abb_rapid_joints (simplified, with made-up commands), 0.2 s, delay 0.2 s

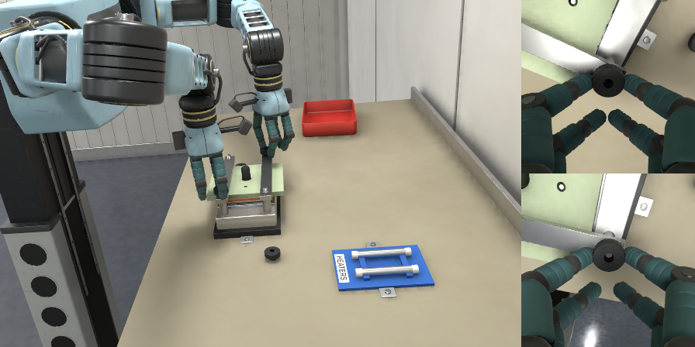R joints 100 49 -115 140 80 -74 166, 292 -133 98, 0 0 -100, 26 -97 0, 23, tips 19 -19 131, 19 20 131, -19 13 129, -19 -15 129. L joints 86 29 -98 108 -97 82 -165, 411 56 97, 1 0 -100, -44 90 0, 23, tips 18 19 131, 19 -20 131, -19 -9 127, -19 8 128. Torso joints 778. Base. Camera 459 -1001 530, -7 90 -42, 99 4 -9
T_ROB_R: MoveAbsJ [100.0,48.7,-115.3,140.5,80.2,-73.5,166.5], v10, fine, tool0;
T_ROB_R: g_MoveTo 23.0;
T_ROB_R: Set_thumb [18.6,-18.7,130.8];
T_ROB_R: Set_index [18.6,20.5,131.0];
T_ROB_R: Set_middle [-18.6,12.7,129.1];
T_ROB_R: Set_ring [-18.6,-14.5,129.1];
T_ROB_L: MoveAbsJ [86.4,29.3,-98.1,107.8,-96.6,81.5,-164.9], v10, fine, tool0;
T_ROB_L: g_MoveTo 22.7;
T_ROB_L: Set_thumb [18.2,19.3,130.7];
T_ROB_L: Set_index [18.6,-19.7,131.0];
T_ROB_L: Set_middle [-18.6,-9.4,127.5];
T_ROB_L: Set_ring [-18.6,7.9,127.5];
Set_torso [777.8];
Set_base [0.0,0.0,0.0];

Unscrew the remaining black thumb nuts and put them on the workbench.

T_ROB_R: MoveAbsJ [100.7,49.7,-115.9,140.5,80.5,-73.3,152.9], v20, fine, tool0;
T_ROB_R: g_MoveTo 6.0;
T_ROB_R: Set_thumb [18.6,4.1,120.4];
T_ROB_R: Set_index [18.6,-14.5,112.8];
T_ROB_R: Set_middle [-18.6,-12.9,115.4];
T_ROB_R: Set_ring [-18.6,11.0,115.9];
T_ROB_L: MoveAbsJ [86.0,30.0,-97.7,108.7,-96.8,82.0,-152.6], v20, fine, tool0;
T_ROB_L: g_MoveTo 7.7;
T_ROB_L: Set_thumb [18.2,5.8,126.4];
T_ROB_L: Set_index [18.6,1.5,122.9];
T_ROB_L: Set_middle [-18.6,-0.6,124.0];
T_ROB_L: Set_ring [-18.6,-1.2,124.2];
Set_base [-0.1,-0.2,0.0];
